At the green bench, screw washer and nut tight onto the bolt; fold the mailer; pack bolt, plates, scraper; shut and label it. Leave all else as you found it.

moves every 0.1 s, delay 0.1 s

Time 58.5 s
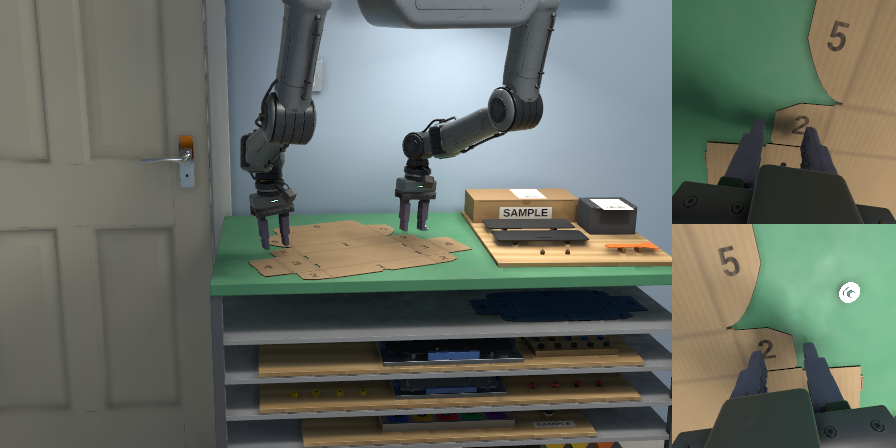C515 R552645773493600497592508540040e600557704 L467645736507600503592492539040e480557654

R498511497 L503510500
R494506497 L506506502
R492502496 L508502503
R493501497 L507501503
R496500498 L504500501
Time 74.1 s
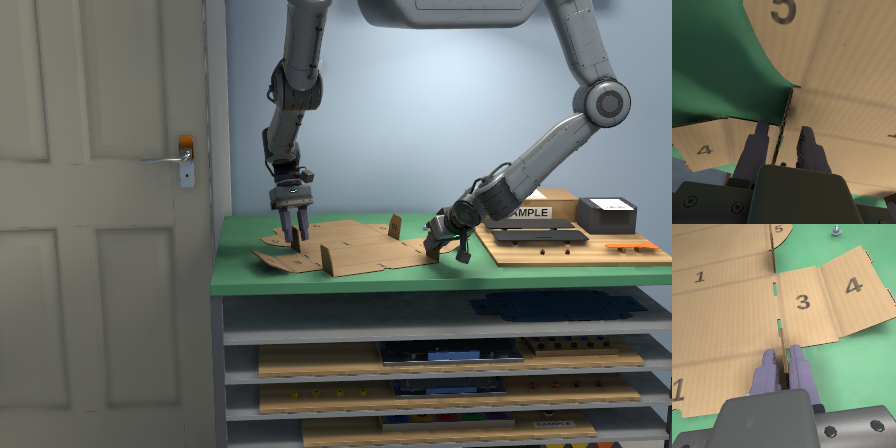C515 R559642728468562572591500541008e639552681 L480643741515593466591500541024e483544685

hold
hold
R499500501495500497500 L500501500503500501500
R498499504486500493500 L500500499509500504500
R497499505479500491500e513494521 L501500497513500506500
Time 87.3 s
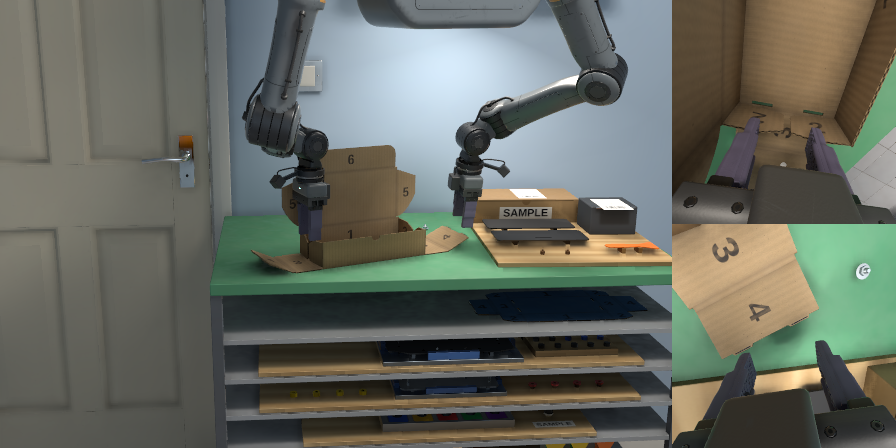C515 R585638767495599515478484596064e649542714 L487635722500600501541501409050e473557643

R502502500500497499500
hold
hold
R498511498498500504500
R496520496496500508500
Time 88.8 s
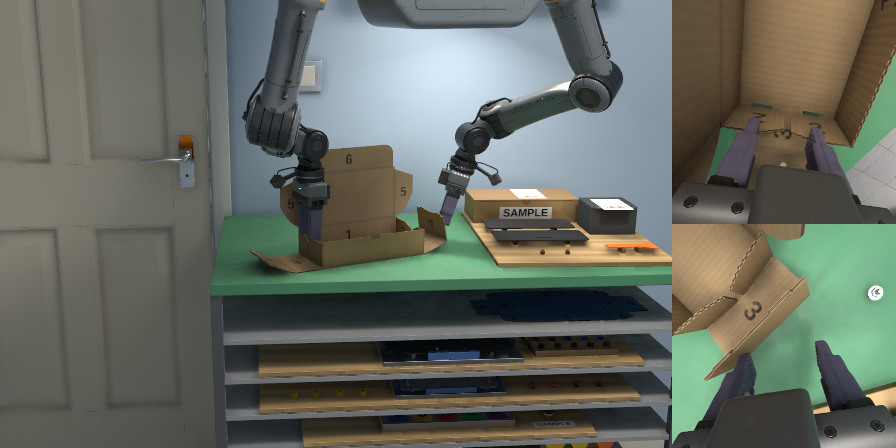C515 R570635760474597502520503598064e645546711 L487635722499600501542501409050e473557643

R484488490500524487500
R482488490501523488500
R482491488501522489500
R481493488502521490500
R482497487502519491500
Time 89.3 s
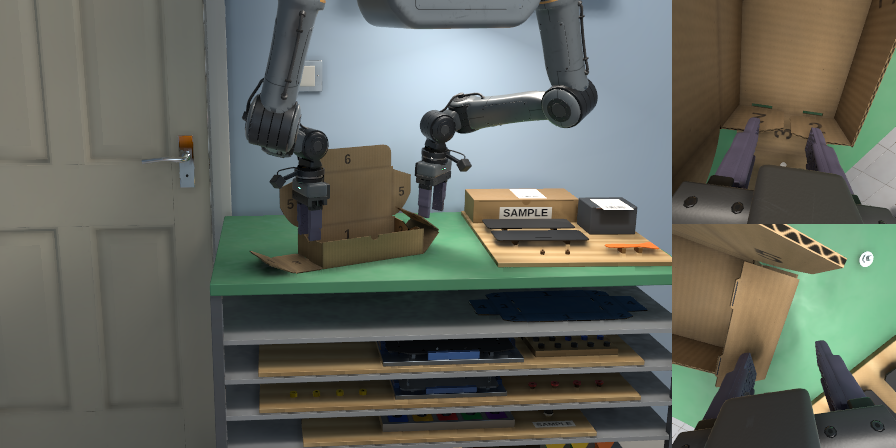C515 R561629754498600508559495581064e630554706 L487635722499600501542501409050e473557643

R481501487502517493500
R481506487501514496500
R483511489500510500500
R486514492498501506500
R489515497497491510500
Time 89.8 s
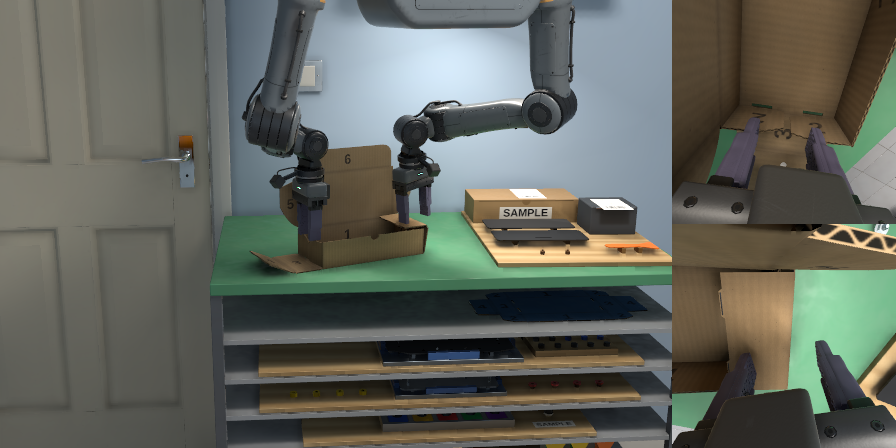C515 R551632748506599508576490564064e618557702 L487635722500600501542501409050e473557643

R493514500500482507500
R495511502505476502500
R500510504508475497500
R504508505511476493500
R503502505516482492500
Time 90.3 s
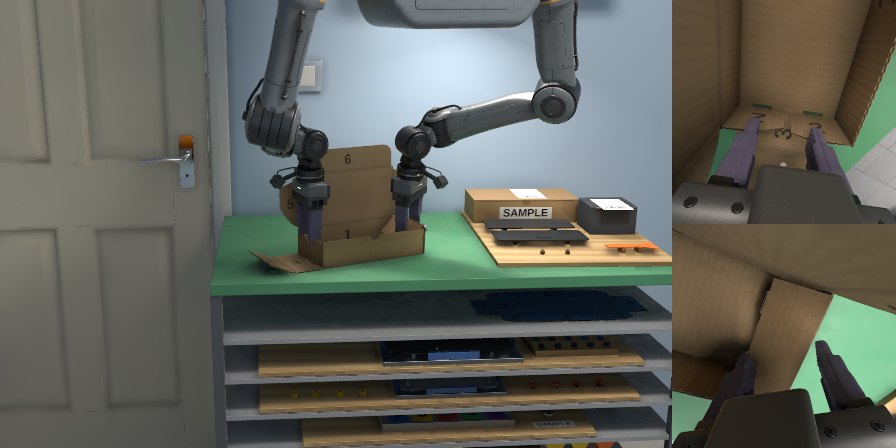C515 R547638749498599514547488587064e625553714 L487635722499600501542501409050e473557643

R502497504521487494500e509482533
R500495502521486500500e511478536
R499495501518483507500e511475535
R498495500511479512500
R498496497505477513500
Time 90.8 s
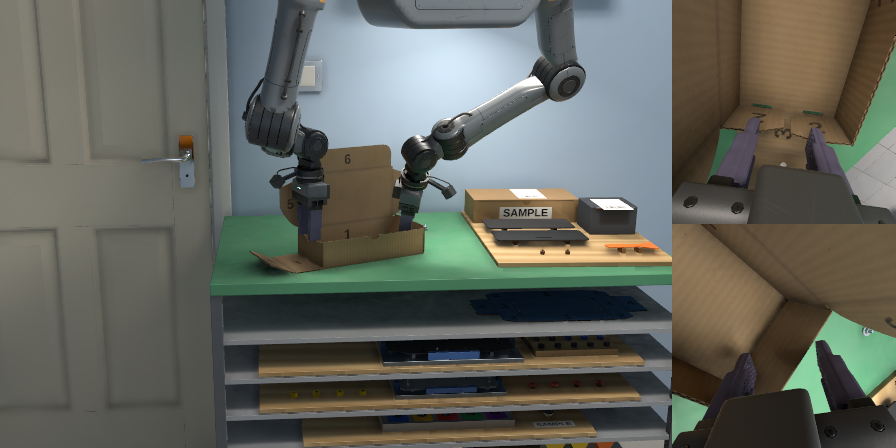C515 R546636751488588545521458588064e630542732 L487635722500600501542501409050e473557643

R500498498503485509500
R501500498501494504500
R501501499
hold
R501501500500500499500
R497503503500498498500 L502509496
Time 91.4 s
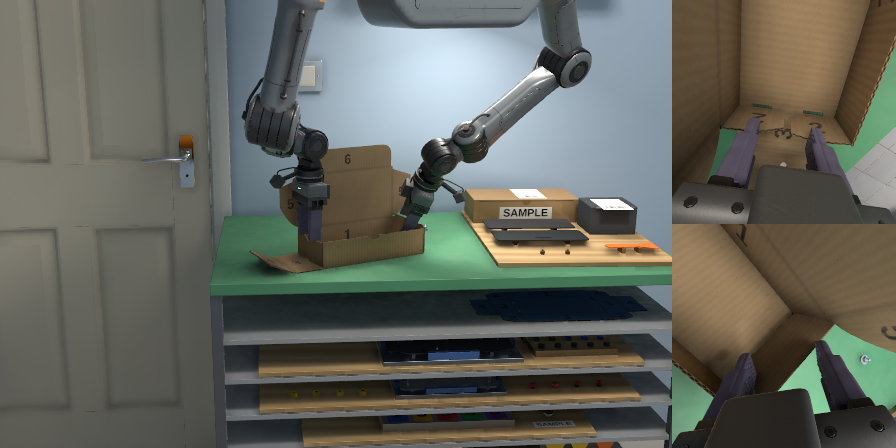C515 R545635751469584544509456590064e635535739 L487635722500600501541501409050e473557643

R493506507501496497500
R495509507502497496500 L502511495
R499511502502498495500 L502512495
R500514499502499493500
R501516499502499493500
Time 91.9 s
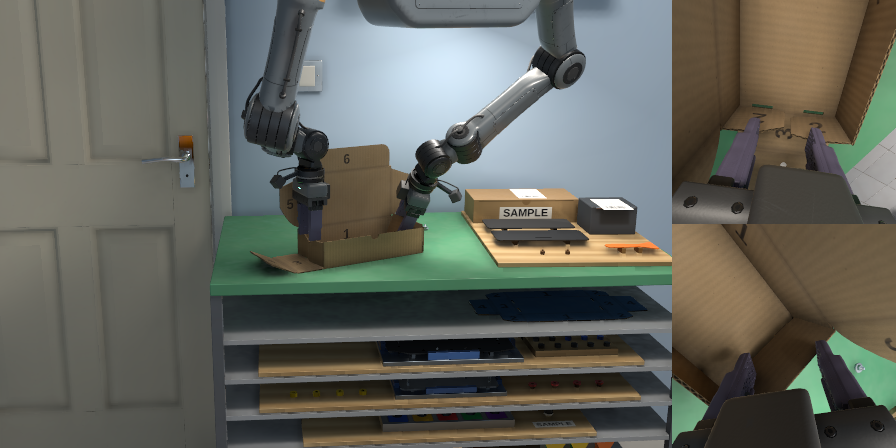C515 R544636753472584546503453588065e631536739 L487635723499600501542501409049e473556643

R501516499500499495500
R501514499
R501508499496499497500
R501502499497499495500
R501500499498499494500
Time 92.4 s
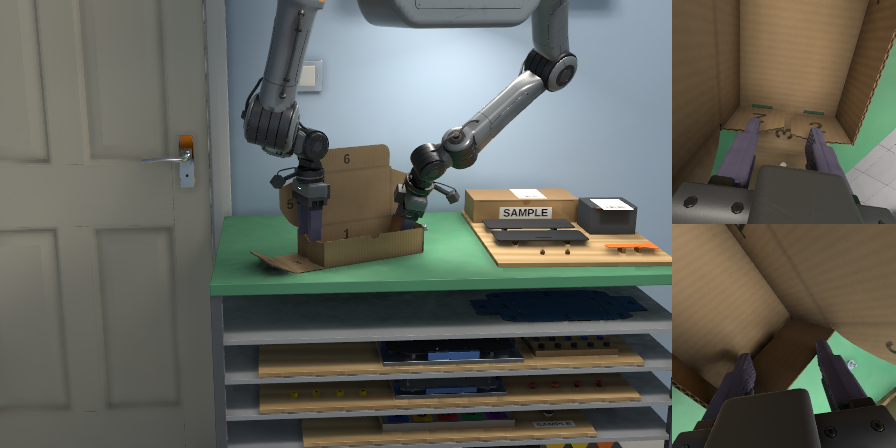C515 R544637753478583551501447585065e627538740 L487635723499600501542501409049e473557643

R502499500499499493500
R504501500502499491500
R506502501504500490500
R507504502503500491500
R508505503503500493500
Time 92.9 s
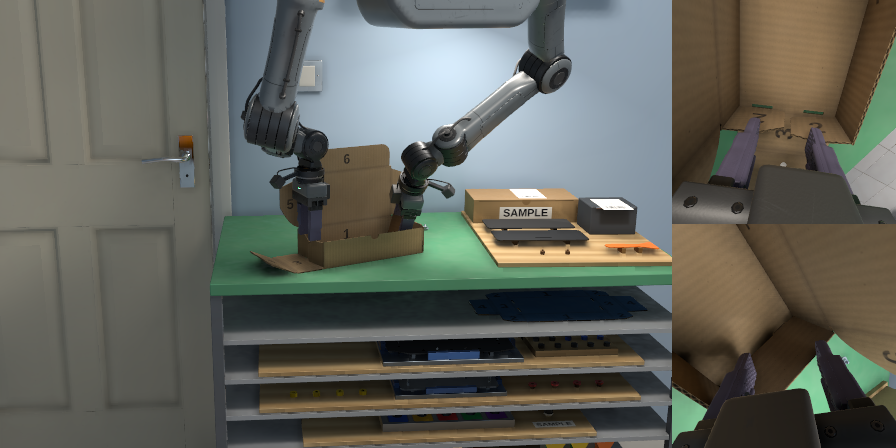C515 R543636753488584554493445584064e623539740 L487635723500600501542501409049e473557643

R508506503503500493500
R508506502504500492500
R507507502504500491500
R507507502504500490500
R506507502504500489500
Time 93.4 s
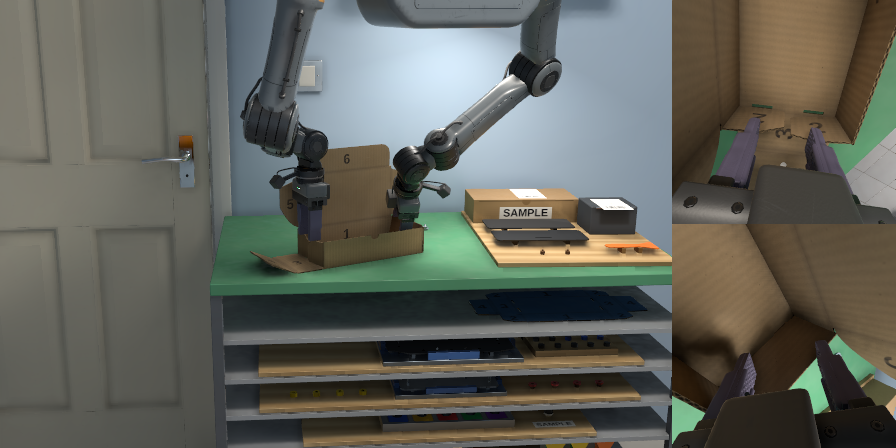C515 R543637753496581558488442581065e618540739 L487635723500600501541501409049e473557643

R505507501504500489500
R505508501503500491500
R504509500502499494500
R504511500500499496500
R504513500
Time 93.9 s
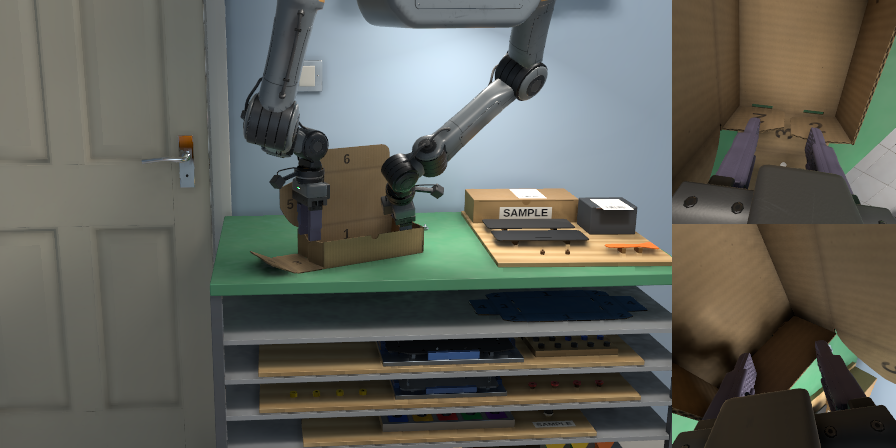C515 R544638753508576565480438576064e609542738 L487635723499600501541501409049e473557643

R503514500
R503515500
R503515499
hold
R502513499495499503500 L502511495
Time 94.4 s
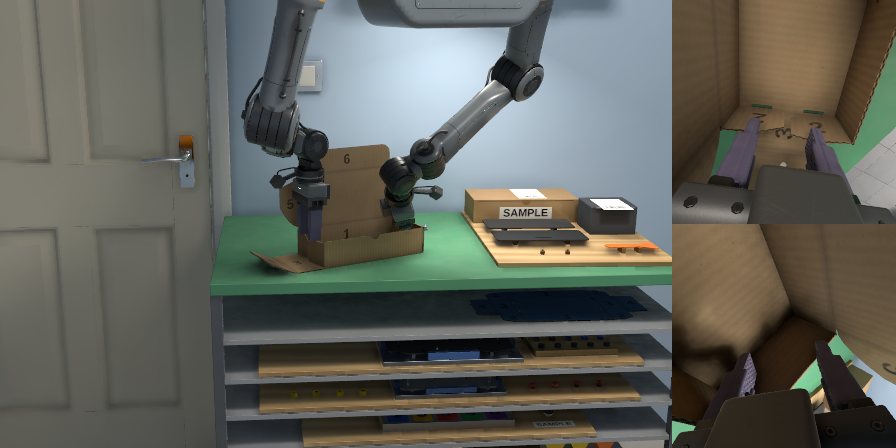C515 R544638753510574566479437574065e607543737 L487635723499600501541501409049e473556643

R501510498493499507500 L502510495
R500508497491498509500 L502509495
R499506497490498510500 L502508496
R499506497491499508500
R500506498 L502507496
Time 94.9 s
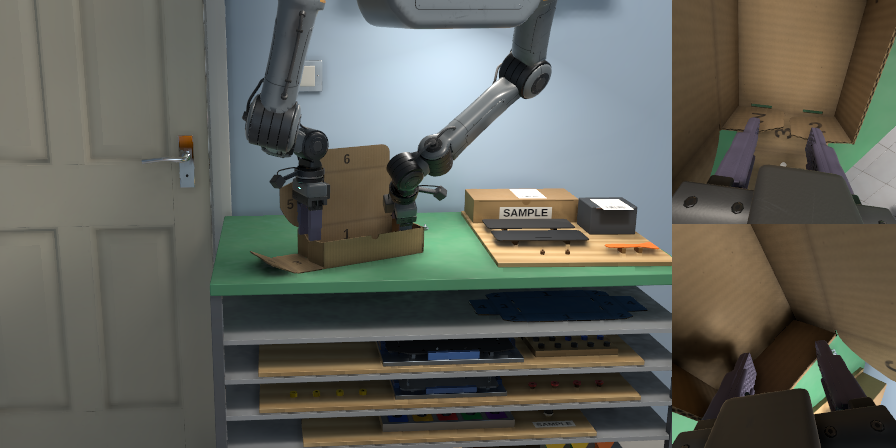C515 R543638753500579562486439578065e613541739 L487635722499600500541501409050e473557643

hold
hold
R501501502494498505500 L502509496
R501496505492497510500
R500495504491498512500e527492503 L502511495
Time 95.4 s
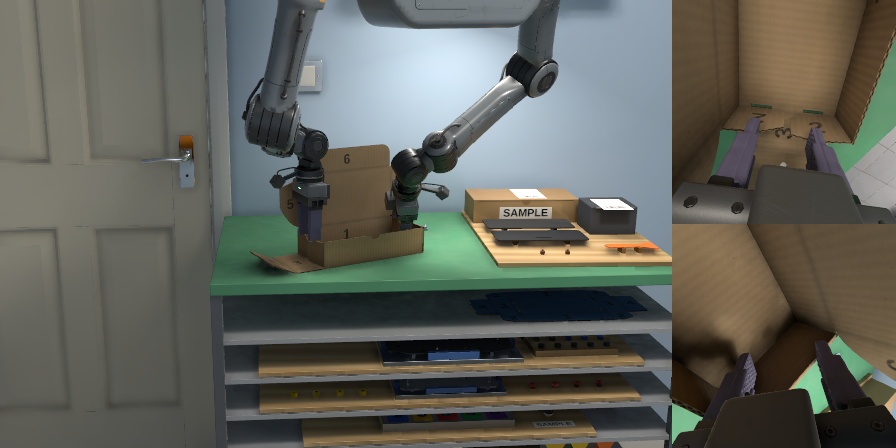C515 R543638753494581558488442581064e618540739 L487635722500600501541501409050e473557643

R499497499492499511500
R501499499 L502512495
R503501500500500499500
R504502501503500494500
R505503501504500491500
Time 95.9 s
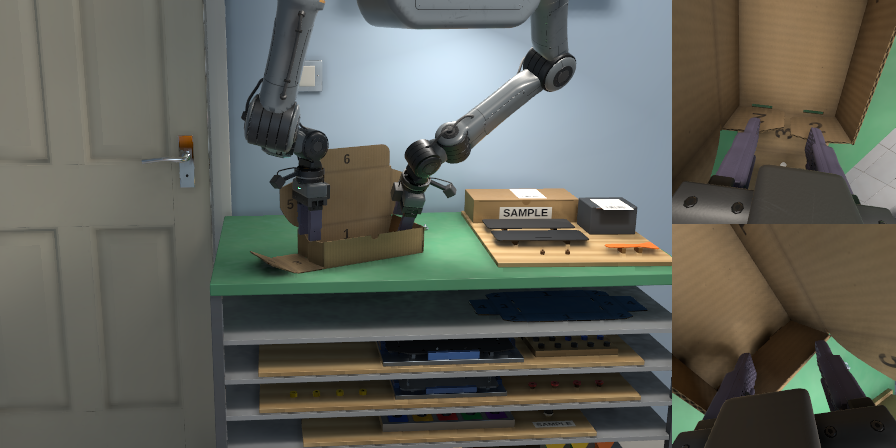C515 R543636755482584551494448585064e626538740 L487635723499600501541501409049e473557643

R505504501504501492500
R504504501503500494500
R504505501503500495500
R503505500504500494500
R503505500504500492500
